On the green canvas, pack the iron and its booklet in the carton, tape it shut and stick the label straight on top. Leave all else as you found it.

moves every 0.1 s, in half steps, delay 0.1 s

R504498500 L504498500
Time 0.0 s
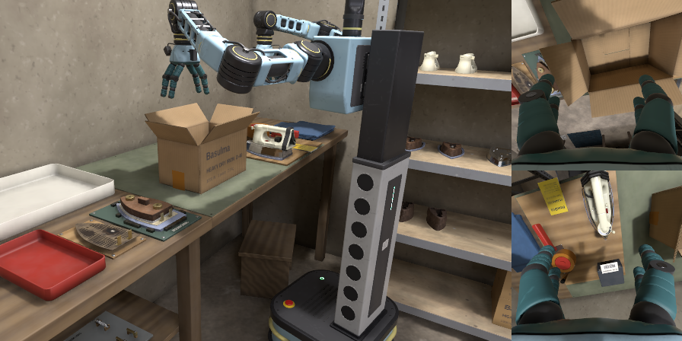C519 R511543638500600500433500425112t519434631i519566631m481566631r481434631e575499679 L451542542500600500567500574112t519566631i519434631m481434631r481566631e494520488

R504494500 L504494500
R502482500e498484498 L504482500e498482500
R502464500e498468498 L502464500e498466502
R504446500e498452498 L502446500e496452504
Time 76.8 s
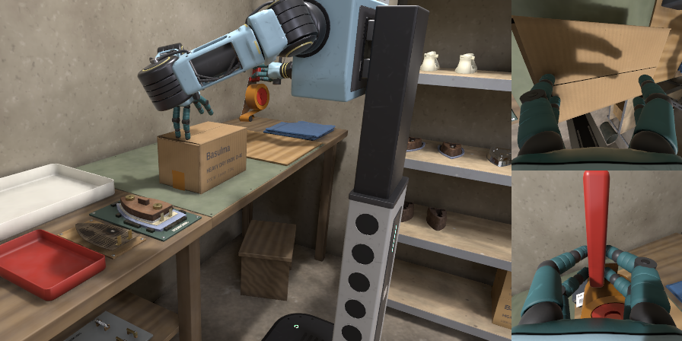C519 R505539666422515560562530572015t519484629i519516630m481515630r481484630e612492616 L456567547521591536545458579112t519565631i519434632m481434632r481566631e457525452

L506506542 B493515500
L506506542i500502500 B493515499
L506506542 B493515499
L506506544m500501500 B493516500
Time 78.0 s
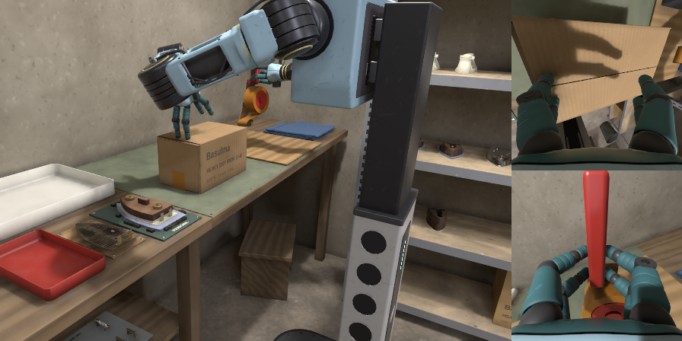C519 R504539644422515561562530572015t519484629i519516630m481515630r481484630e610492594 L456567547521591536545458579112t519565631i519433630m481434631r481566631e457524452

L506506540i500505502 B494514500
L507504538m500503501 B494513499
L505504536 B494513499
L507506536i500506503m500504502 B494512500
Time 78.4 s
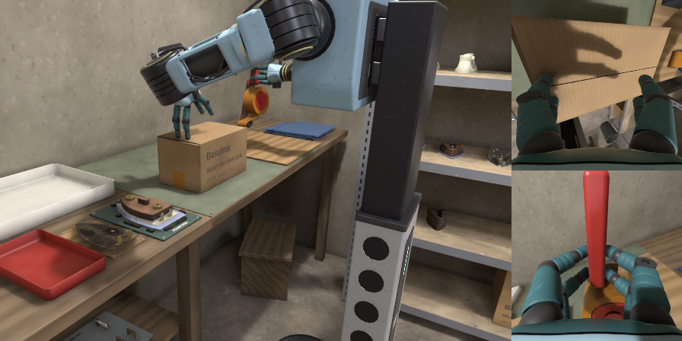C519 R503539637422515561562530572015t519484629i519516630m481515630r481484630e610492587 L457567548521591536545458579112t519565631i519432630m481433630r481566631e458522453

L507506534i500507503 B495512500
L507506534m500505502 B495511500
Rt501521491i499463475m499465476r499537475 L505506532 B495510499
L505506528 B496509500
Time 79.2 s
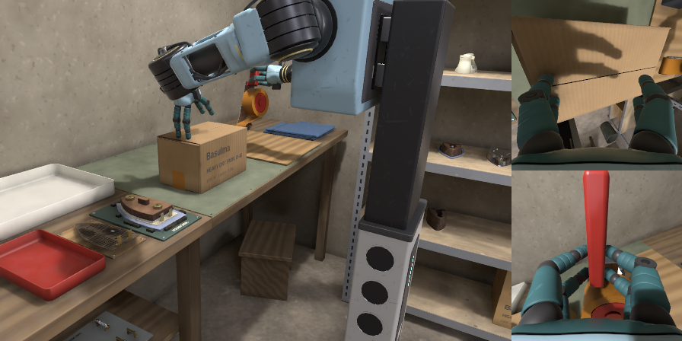C519 R503539627422515561562530572015t519484629i519516630m481515630r481484630e609492577 L457567548521591536545459579112t519565631i519433631m481434631r481566631e462519454

L503506518i500508503 B497505500
L505506514 B498504500
L504506510i500508502
L504506508 B499502500
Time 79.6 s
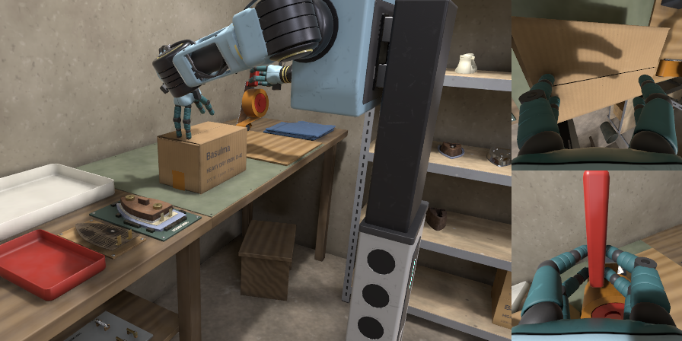C519 R503539625422515561562530572015t519484629i519516630m481515630r481484630e609492574 L457567549521591536545459579112t519565631i519434631m481434631r481566631e464518454

hold
hold
Li500503501
Li500501501
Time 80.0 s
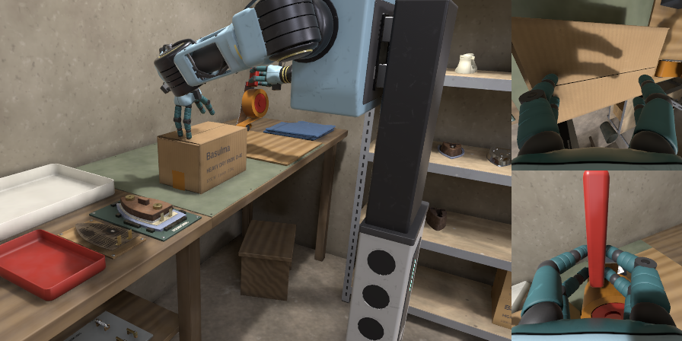C519 R502539624422515561562530572015t519484629i519516630m481515630r481484630e609492574 L457567549521591536545458579111t519565631i519438632m481433631r481566631e465518455

Lm500506502
Li500500501
Li500499500
hold
Li500499499m500504501
Li500498499
hold
Li500497499m500503501
Li500496499
Lm500502501
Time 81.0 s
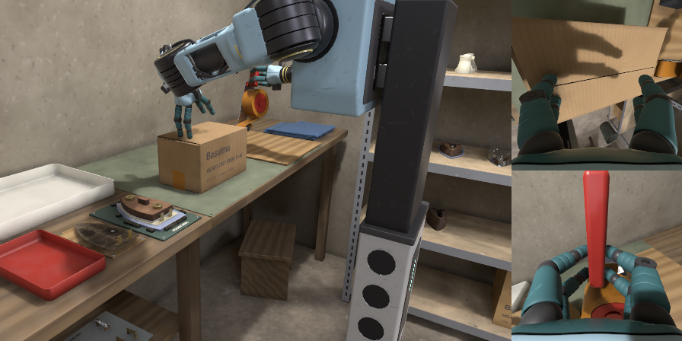C519 R503539624422515561562530572015t519484629i519516630m481515630r481484630e609492574 L457567549521591536545458579112t519565631i519437632m481436631r481566631e465518455

R492500488502496504500 L500498496500500500500i500496498
R477508469508486510500 Li500495498m500502501
R462516452511478516500 L500500496m500501501
R456520442513474519500 Li500495498
R454516436511478516500
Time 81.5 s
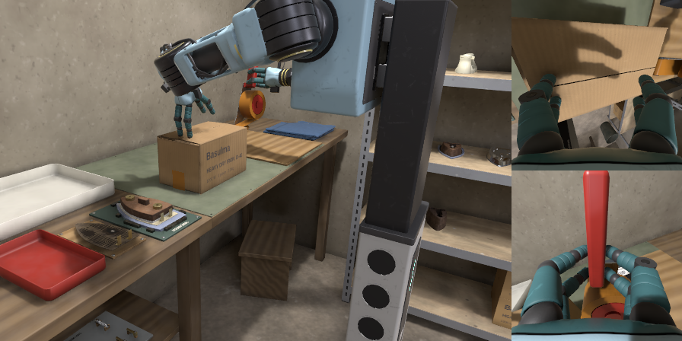C519 R499541621418509557557531577015t519484629i519516630m481515630r481484630e608494575 L457567549521591536545459579112t519565631i519435631m481436632r481566631e465518455

R455512428506484510500
R457506426 Lm500500499
R461502428
R470496443t500522490i499464475m499463475r499535476
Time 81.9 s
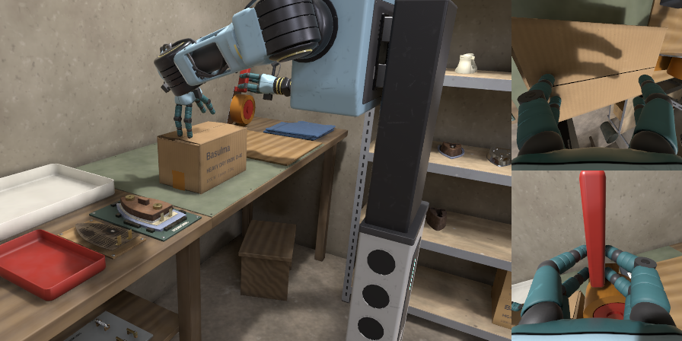C519 R493543612413501549547531583015t519484630i519515630m481516630r481485630e603500577 L457566550521591536545459579112t519565631i519434631m481436632r481566631e465518455

R479490461498500502500i499465476m499461475r499532478 Lm500499500
R491476480
R496460488i499465476m499459474r499530479
R498448494
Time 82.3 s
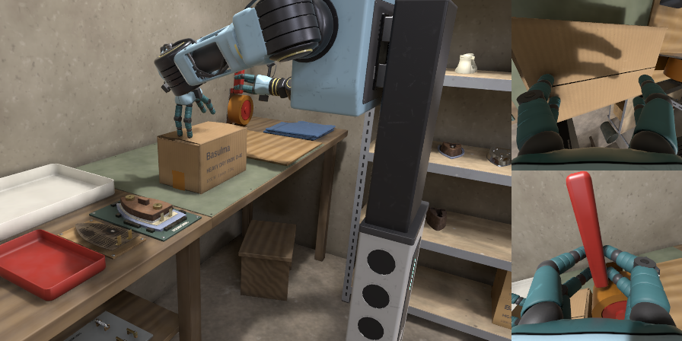C519 R489543604413500549547528584015t517483630i519514630m481520630r481489629e602502577 L458566550521591536545459579112t519565631i519433631m481435631r481566631e465518455

R498444494i499465476m499459474r499529480
R493442484498498502500 Lm500499500
R483440467508498496500i499465476m499459474r499529480 Li500498500
R474442449518498491500i499465476m499459474r499529480
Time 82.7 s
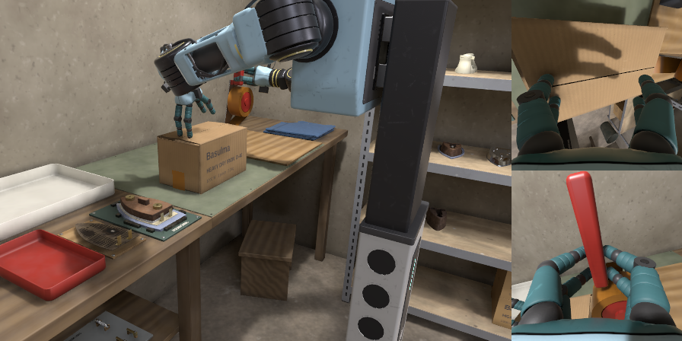C519 R489534604413500549547527584015t517483630i519514630m481520630r481489629e604498577 L458566550521591536545459579112t519565631i519433631m481435631r481566631e465518455

R465452435523500487500i499465476m499459474r499529480 Li500499500
R457468422525498487500i499465476m499459474r499529480 Lm500498499
R451480410525498487500i499466476m499459473r498529480 Li500499499
R446492402523498487500i498466476m499459473r498529480 L491486482
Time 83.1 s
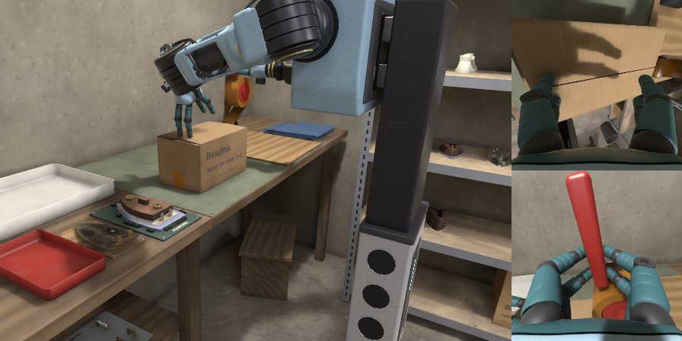C519 R484527595413500549549510587015t517482630i519514630m481520630r481489629e603499577 L458566550521591536545459579112t519565631i519434631m481435632r481566631e465518455

R444496398518498489500i498466476m498459473r498529480 L478456457500500500500
R444498398514498491500i498466477m498458473r498528481 L463432428498500502500i500500499
R446496398508498494500t503524489i498467477m498457473r498526483e422560509 L456428402494500504500i500501500m500501500
R446496396504498498500t503525488i498468478m498456473r498525484 L454440384492500504500i500501501m500501500
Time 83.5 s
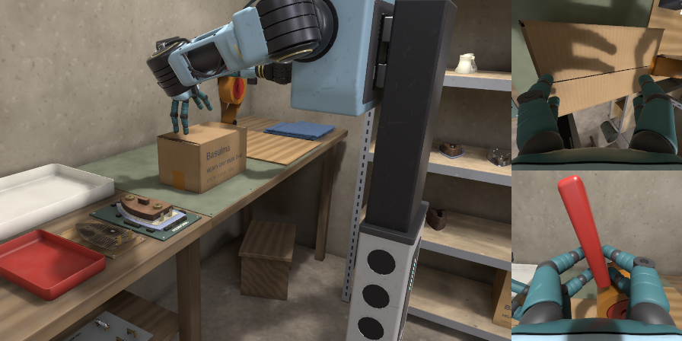C519 R476526581413500549549491587015t516481630i519513629m481523631r481491628e593509580 L455561545520591536545459579112t519565631i519433630m481434631r481566631e461517449

R446498394500498498500i498468478m498455473r498523485 L455454376490500506500
R446506402500500498500t502526488i498467477m498457472r498527482 L453468374488500506500e461492410
R448508408500500498500i498467478m498458473r498529482 L453474378486500505500e468488409
R448508408502498498500i498468478m498459473r498529482 L453476376486500505500e472486409
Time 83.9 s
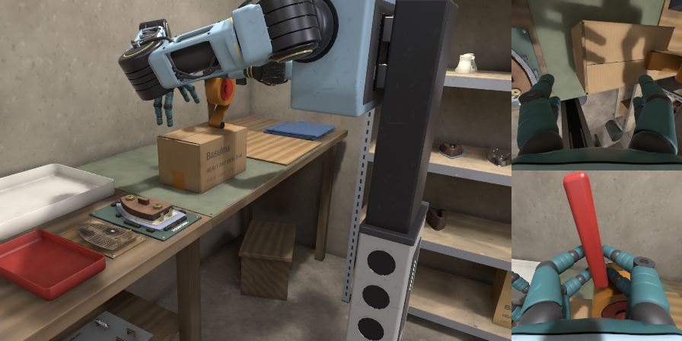C519 R468524566413500549548485586015t519481630i519513629m481520630r481488628e578519580 L448553527517593533546463581112t519565631i519434631m481435631r481566631e453517434

R448506402504498496500i498468478m498459474r498529482 L455476374486500505500e478484409
R446506396506498496500t501525489i498468478m498459474r498529482 L455476372486500505500
R444508394506500496500t501526488i498467478m498459473r498529482 L453474370486500505500
R444508396506500496500i498467477m498459472r498529482e394536444 L453474372486500505500
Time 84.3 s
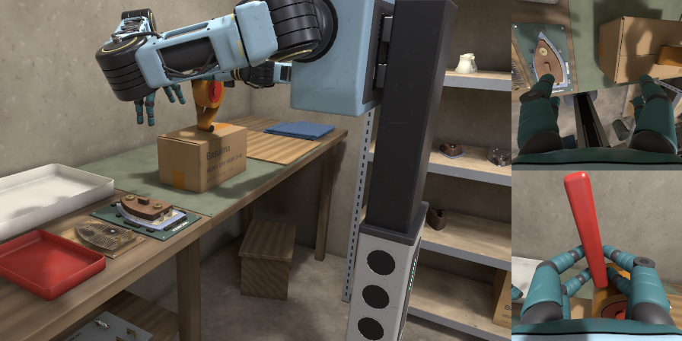C519 R458525549413500549548481586015t519481630i519513629m481520630r481488628e561528574 L440549504513596525547471583112t519565631i519434631m481435631r481566631e449515417

R446508400508498494500i498467477m498459472r498529482e400526442 L455474372486500505500
R450508404508498494500i498467478m498459473r498529482e408518440 L455476374486500505500
R452508408510498492500i498467478m498459473r498529482 L455474374486500505500
R454510408514498493500i498467477m498459472r498529482 L455474374486500505500
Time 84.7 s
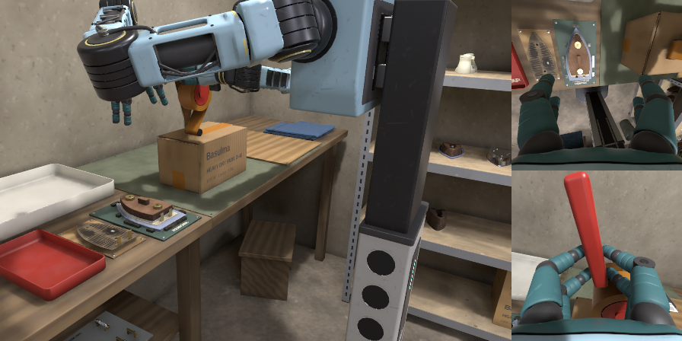C519 R449526532413500549547474584015t519481630i519513629m481520630r481488628e544533565 L432545483510598519548479585112t519565631i519434631m481435631r481566631e449512402

R454512406518498489500i498467478m498459473r498529483 L457474374486500505500
R456514404523498487500i498467478m498459473r498529483 L457476374486500505500
R456518404529498483500i498467478m498459473r498529483e441514416 L457476374486500507500
R458524406533500481500i498467478m498459473r498529482 L455474374488500508500
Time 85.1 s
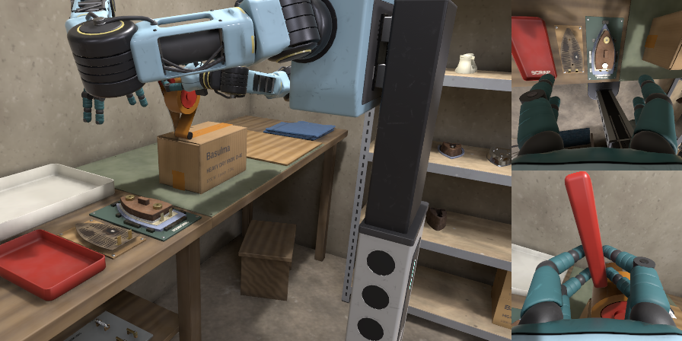C519 R442527518413500549545464582015t519481630i519513629m481520630r481488629e532535553 L425542464507599513548486586112t519565631i519434631m481435631r481566631e452508388

R460530408537500479500t500526488i498467478m498460473r498530481e458516408 L457474374488500508500
R461538414539498479500i498467477m498461474r498532480e465514413 L457474374486498505500
R465544425541498476500i498467477m498464475r498535478 L459474374486498507500
R470550437541498476500i498467478m498464476r498535479 L466478397488500506500
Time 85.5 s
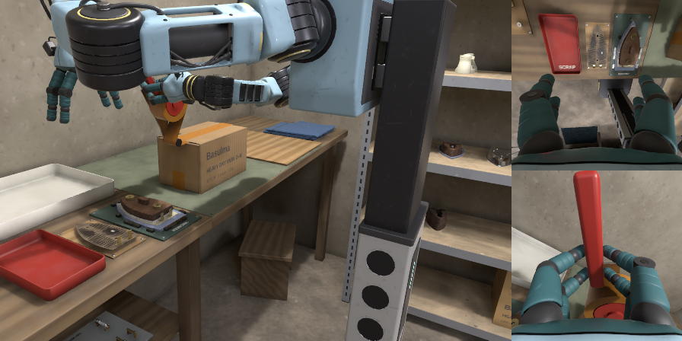C519 R433532501413500549540442571015t519482630i519513629m481516629r481484630e524538538 L417537440503600505548494587112t519565631i519434631m481435631r481566631e457504376

R476554447539498477500i498467478m498464475r498535478 L480484437
R481554461537498477500i498467478m498464475r498535478 L493492472496500502500
R489552476535498479500i498467478m498464475r498535478
R498538492531498481500i498467478m498464476r498535479e503510482
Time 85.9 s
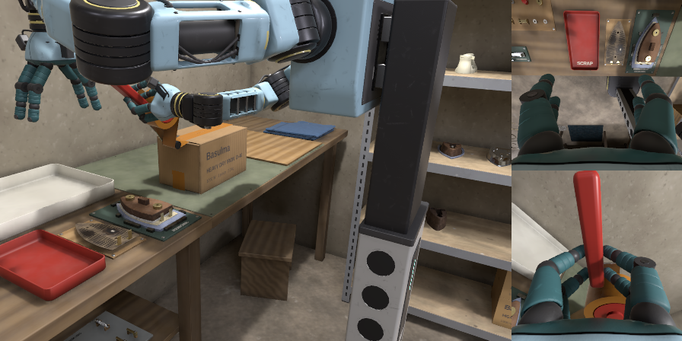C519 R428542491413500549531423556015t519482630i519513629m481516629r481484630e521538527 L412535426500600501548499588112t519565631i519434631m481435631r481566631e460502371

R510518512i498467478m498464476r498535479e512514504
R519496525512500492500i498467478m498464475r498535478
R523478535i498467478m498464475r498535478
R523472535i498467478m498465476r498535478 L504498502
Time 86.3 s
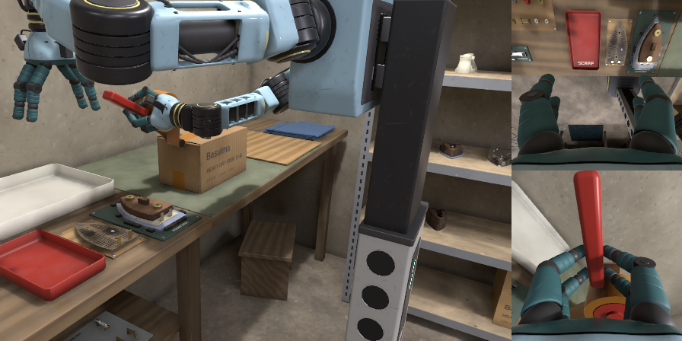C519 R428546491412500548525414545015t519482630i519514629m481515629r481484630e522540527 L412535426500600500548500588112t519565631i519434631m481435631r481566631e460502371

R521472535504500498500i498466477m498467477r498537477
R517480527t499524488i498466477m498469478r498538477
R511490518i498465477m498470479r498539476
R508508510i498465477m498471480r498540476
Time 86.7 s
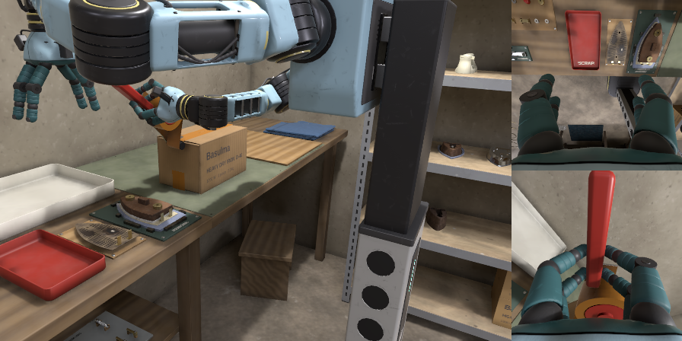C519 R431543495412501548524415546015t520484630i519515629m481512628r481480630e524540532 L412535426500600500548500588112t519565631i519434631m481435631r481566631e460502371

R506526506i498464477m498471481r498541476
R504544506i498464477m498471481r498541476
R504552506i498464477m498472481r498541476e502508490
R506546506i499464477m498472481r499541476e500506492
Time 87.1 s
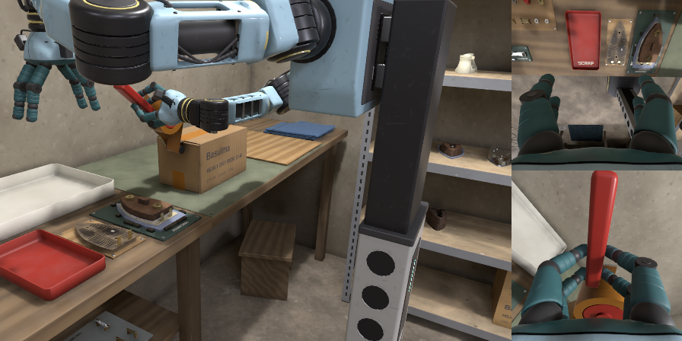C519 R431546496412500548525415546015t520484630i519515629m481511628r481479630e525541532 L412535426500600500548500588112t519565631i519434631m481435631r481566631e460502371

Ri499464476m499472481r499541475
R506510504i499464476m499472481r499541475
Ri499464476m499472481r499541475
Ri499464476m499472481r499541475
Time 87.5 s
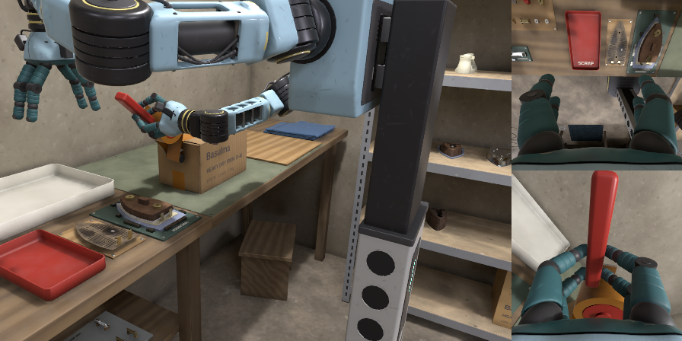C519 R431552496412500548525415546015t520484630i519515629m481511628r481479630e526542532 L412535426500600500548500588112t519565631i519434631m481435631r481566631e460502371

Ri499464477m499472482r499541475
hold
hold
L506498502
L506496504
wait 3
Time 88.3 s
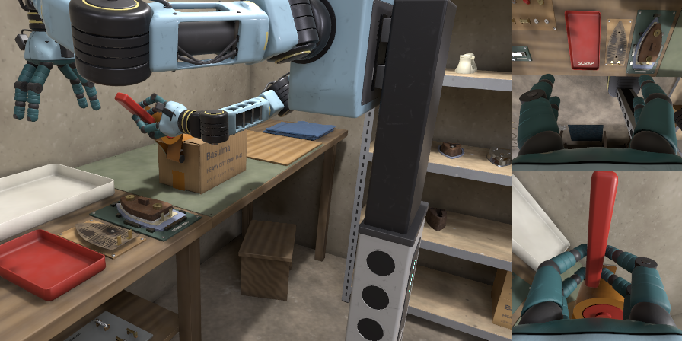C519 R431552496412500548525415546015t520484630i519515629m481511628r481479630e526542532 L412535427500600500548500588112t519565631i519434631m481435631r481566631e460502371

R491494482504502498500t498523488m499473482r499541474 L506498502
R476488459502502498500
R464474441498500502500
R463458434494500504500i499465477m499471481r499541474
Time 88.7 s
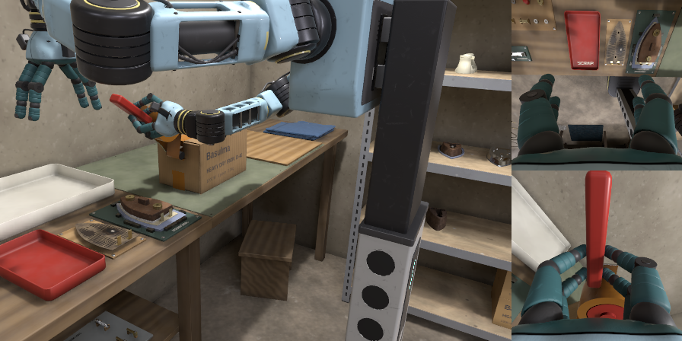C519 R429551493413500548526415546015t520483630i519515629m481513628r481481630e524542528 L412535427500600500548500588112t519565631i519434631m481435631r481566631e460502371

R466430445488500508500e466466445
R476406459484500509500e469462465
R487388481482498511500e472464489
R500380498482498511500e480470505
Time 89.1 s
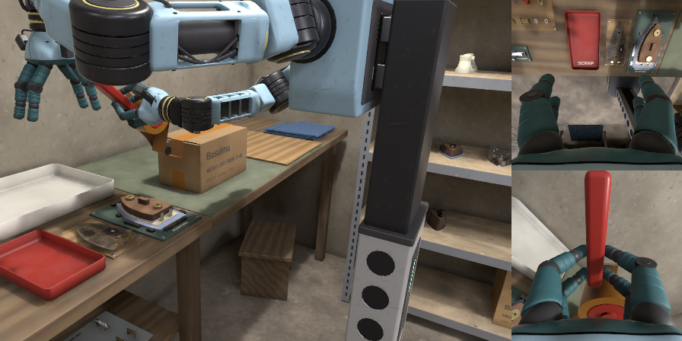C519 R423540484413500549529420553015t519484630i519515629m481513628r481482630e519538518 L412535427500600500548500588112t519565631i519434631m481435631r481566631e460502371

R509378514484498511500e483474517
R511386524490498510500e487476526
R490422540512490508500e492478548
R466462551536482507500e499478570
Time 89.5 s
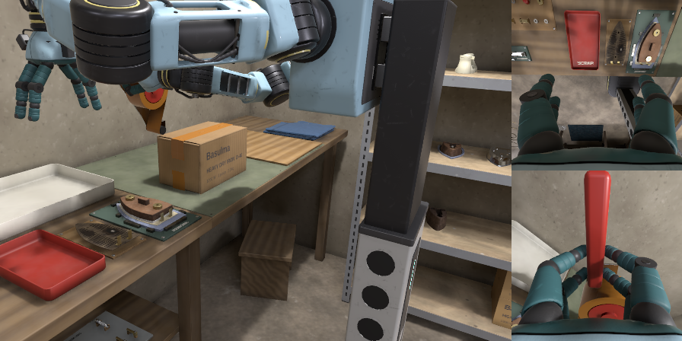C519 R423521486412500547533428561015t519484630i519515629m481513628r481482630e516533521 L412535427500600500548500588112t519565631i519434631m481435631r481566631e460501371

R452496562554474504500e507476586
R449514566562472502500e512474591
R455526566564470496500e516470591
R463532565564470492500e519468587
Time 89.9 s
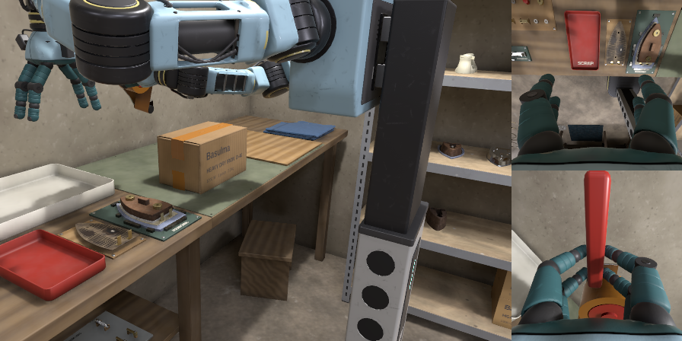C519 R415519495407485532528414543015t519484630i519515629m481513628r481482630e517530533 L412535427500600500548500588112t519565631i519434631m481435631r481566631e460502371

R471536565564470488500e523466583
R477536565565472484500e525460579
R483536569567474483500e525454575
R489536576567476481500e527450571
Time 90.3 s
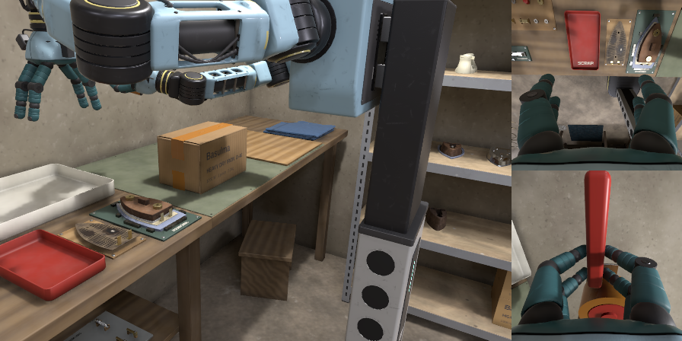C519 R409525505402483510518403513015t519484630i519515629m481513628r481482630e520525547 L412535427500600500548500588112t519565631i519434631m481435631r481566631e460502371

R495534582567478479500t499524487m500470482r500539474e529446567
R501534586565480479500e530442561
R508534592565480477500
R514536601565482475500
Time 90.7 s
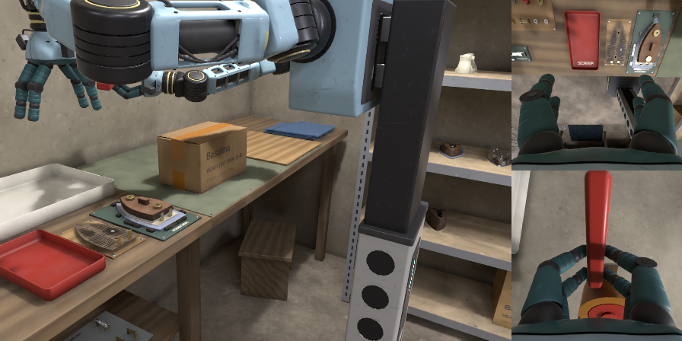C519 R407531517401493493509403478015t519484630i519515629m481514629r481482630e525516559 L412535427500600500548500588112t519565631i519434631m481435631r481566631e460502371

R524538611563484470500
R531538617561484468500
R539530624559486468500
R545520630557488468500
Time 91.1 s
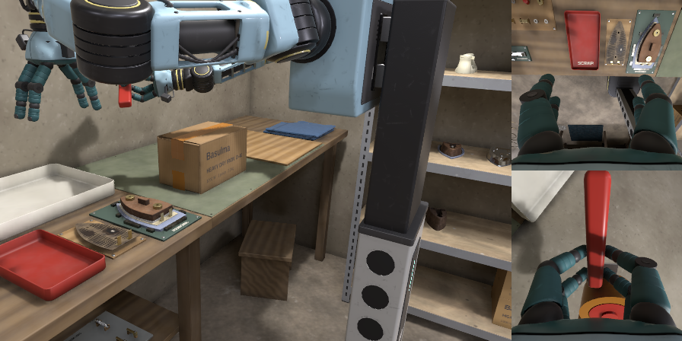C519 R410539535402513483498416446015t519484630i519515629m481514629r481482630e531506568 L412535427500600500548500588112t519565631i519434631m481435631r481566631e460502371

R551508632553490470500
R555498632549492470500
R561492628545494472500
R565488627541494472500
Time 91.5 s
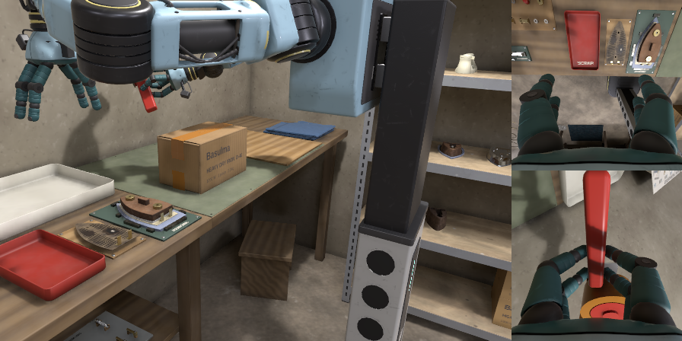C519 R418541557408535484490437423015t519484629i519515629m481514629r481483630e539493574 L412535427500600500548500588112t519565631i519434631m481435631r481566631e460502371

R571488623537496471500
R575490621533498469500e547468516
R582492617529498469500e551486518
R586498613525500469500
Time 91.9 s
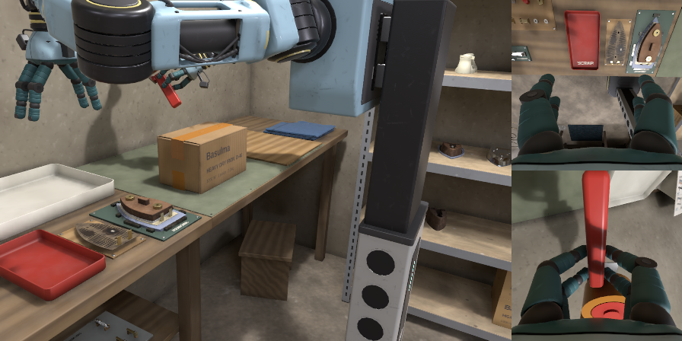C519 R430541577416553490484457411015t519484629i519515629m481515629r481483630e547484577 L412535427500600500548500588112t519565631i519434631m481435631r481566631e460502371

R592504606521500469500m500467480r500538475
R596514600519500469500
R601518592515502469500e549514514
R605524586513502468500e547520514
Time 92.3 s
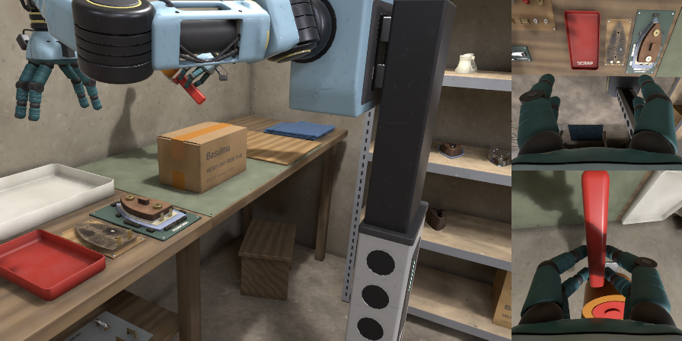C519 R445543596427568497478472406015t519484629i519515630m481515630r481484630e556484580 L412535427500600500548500588112t519565631i519434631m481435631r481566631e460502371

R609526582511504468500e544516512
R613528578509504468500
R615530573505504466500
R616532567503504466500
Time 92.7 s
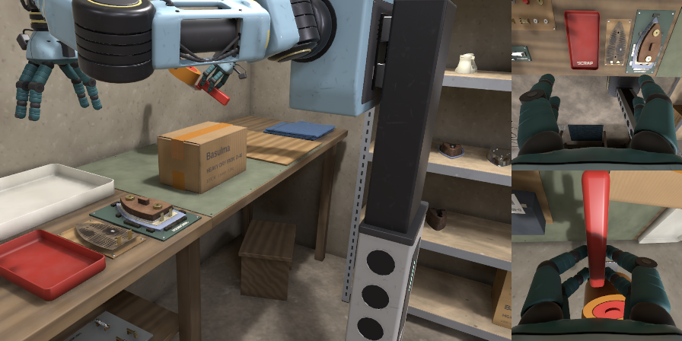C519 R463548610441581503472483405015t519484629i519515630m481516630r481484629e565486582 L412535427500600500548500588112t519565631i519434631m481435631r481566631e460501371

R618534559503504468500t499523489m500466478
R620538551501506468500
R622540545499506468500e538524503
R625542541497506466500
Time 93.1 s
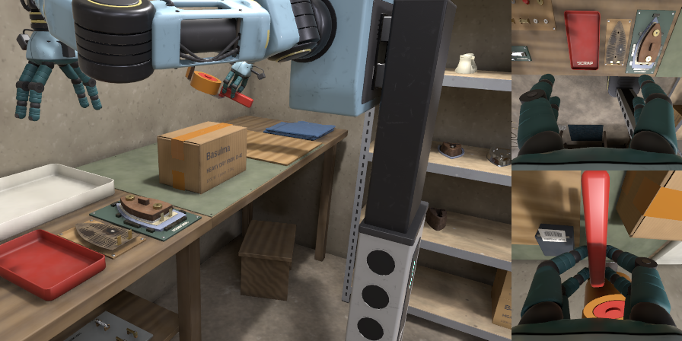C519 R483555620459591505468490406015t519484629i519515630m481516630r481485629e572487583 L412535427500600500548500588112t519565631i519434631m481435631r481566631e460501371

R625542535497506466500
R627542531495508466500
R627538527495508468500
R631536523493508468500
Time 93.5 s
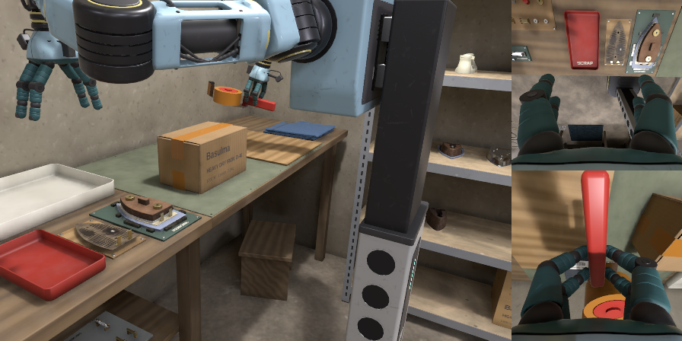C519 R504562627479598504463496407015t519484629i519515630m481516630r481485629e578491583 L412535427500600500548500588112t519565631i519434631m481435631r481566631e460502371

R631536519493508468500
R625534517493508468500
R590522511497506478500
R548510506498504488500
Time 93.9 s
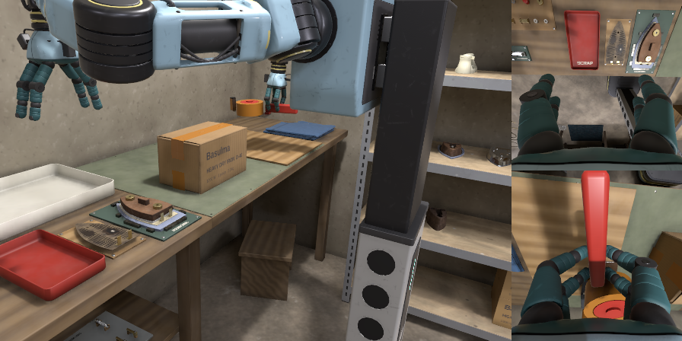C519 R523568630495600501459499409015t519484629i519515630m481516630r481485629e584493583 L413534427500600500548500588112t519565631i519434631m481435631r481566631e460502371

R516500501
Rm500465477r500536476
L500500496
R500496496502500504500
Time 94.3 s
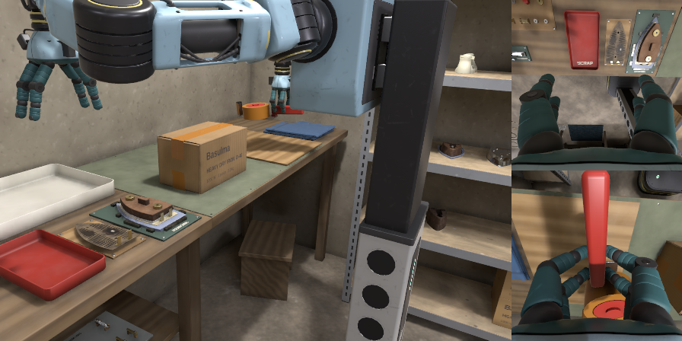C519 R529570631502600500458501409015t519484629i519515630m481516630r481485629e585494583 L412535427500600500548500588112t519565631i519434631m481435631r481566631e460502371

hold
hold
R502494498500500504500
hold
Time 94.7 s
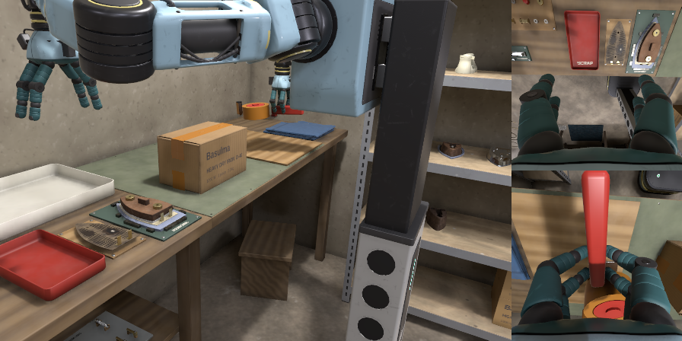C519 R529570631501600500458501409015t519484629i519515630m481516630r481485629e585494583 L412534427500600500548500588112t519565631i519434631m481435631r481566631e460502371

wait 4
R502494496
hold
hold
hold
B501497500
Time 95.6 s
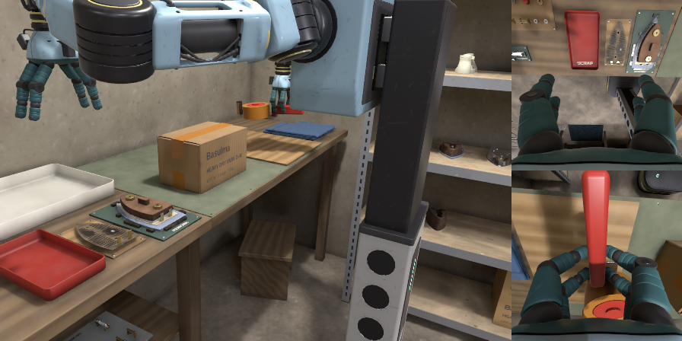C519 R529570631501600500458500409015t519484629i519515630m481516630r481485629e585494583 L412535427500600500548500588112t519565631i519434631m481435631r481566631e460502371

B505489500
B510476501
B515464502
B520455502
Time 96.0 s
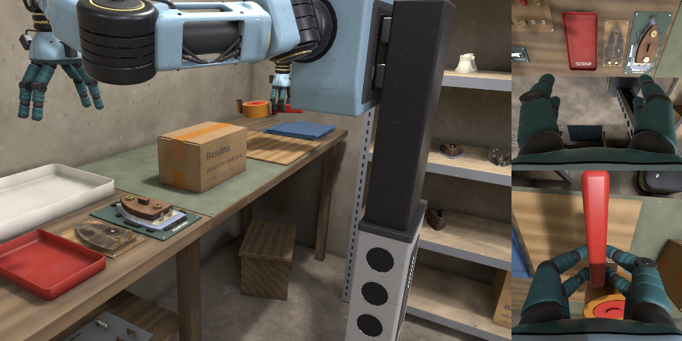C519 R529568635501600501458501409015t519484629i519515630m481516630r481485629e586494588 L413535430500600501548499588112t519565631i519434631m481435631r481566631e461502377

Rt500522490m500464476 B523449502
B524444503
B524443503
B524445502
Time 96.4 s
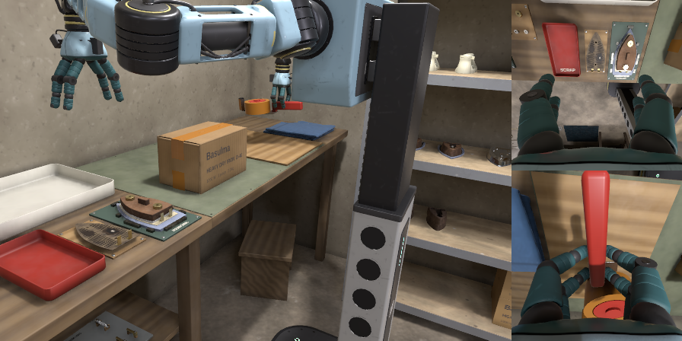C519 R531570660501600500458500409015t519484629i519515630m481516630r481485629e587494612 L416535455500600500547500588112t519565631i519434631m481435631r481566631e464502399

B522451502
B518458502
B514468502
B509479501
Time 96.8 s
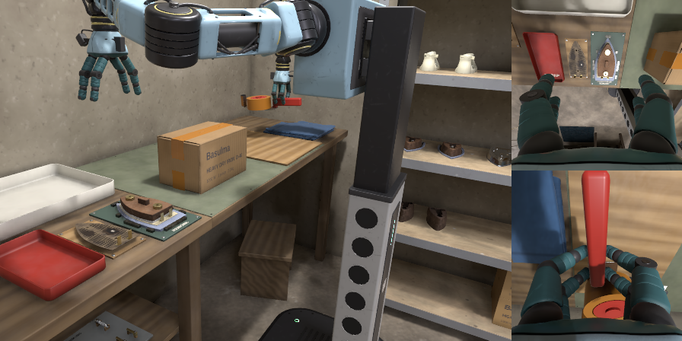C519 R533570684501600499459500409015t519484629i519515630m481516630r481484629e589494635 L419534479500600499547501588112t519565631i519434631m481435631r481566631e467502422

hold
hold
hold
hold
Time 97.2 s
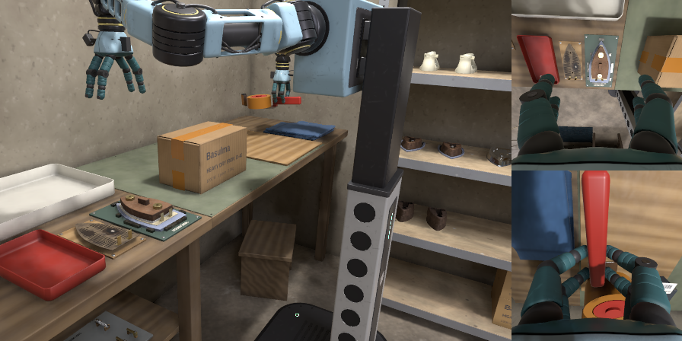C519 R533570689501600500459500409015t519484629i519515630m481516630r481484629e590494641 L419534483500600500547500588112t519565631i519434631m481435631r481566631e469502427

hold
hold
hold
hold
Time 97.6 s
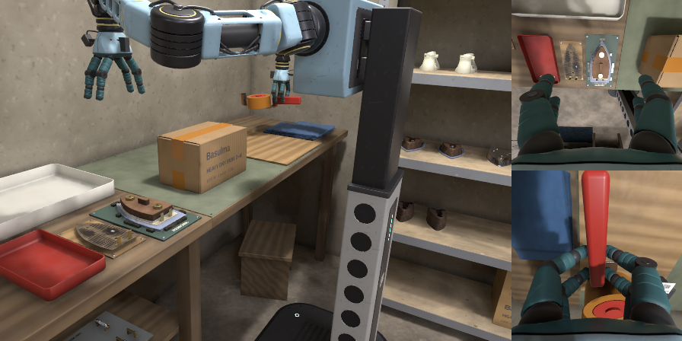C519 R533570689501600500459500409015t519484629i519515630m481516630r481485629e589494641 L419535483500600500547500588112t519565631i519434631m481435631r481566631e468502428

hold
hold
hold
hold
